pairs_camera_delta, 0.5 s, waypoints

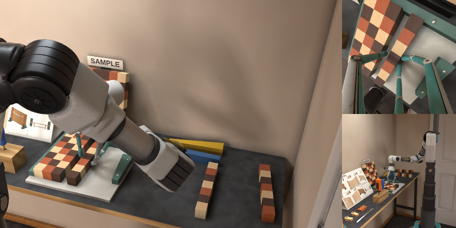R -281 161 1321, -30 77 56, 91 40 -7, 37, tips 0 -45 200, 13 8 199, -13 8 199. Base. Camera 878, 2 -85 -53

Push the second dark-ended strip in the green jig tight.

position x=-21 y=-10 z=+7 rotation rx=+3.3 ry=-4.5 rz=+7.7 grip=+1 thumb thumb_x=+0 thumb_y=+0 thumb_z=+1 index index_x=+1 index_y=+0 index_z=+0 middle middle_x=+0 middle_y=+0 middle_z=+0 | base forward=+0 left=+0 turn_left=+0.0
